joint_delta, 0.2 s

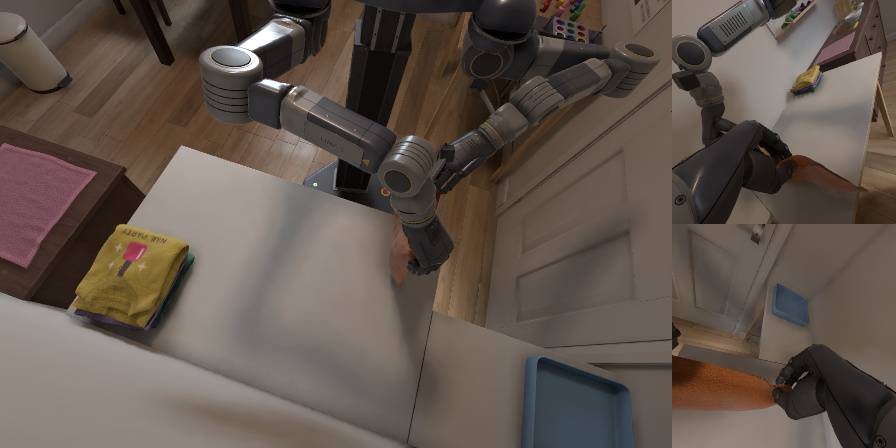R joints 10 105 -93 73 99 -61 12, 529 77 1033, -7 -8 -99, 61 79 -11, 4, tips 19 40 122, 21 57 124, 4 59 125, -12 55 121, -27 57 109. L joints 81 92 -79 133 102 -46 -4, 352 119 1033, 14 -20 -97, -54 81 -24, 3, tips 16 -41 122, 21 -59 125, 4 -60 125, -13 -55 121, -27 -56 109. Torso joints 548. Base. Camera 753 -114 1615, -41 4 -91, -7 99 7

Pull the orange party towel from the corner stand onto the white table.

R500500500500500500499496t498508497i500496499m500498499r500500500l500500500 L501500501501500500501497t500492497i500507498m500504498r500501500l500500500 B500500500
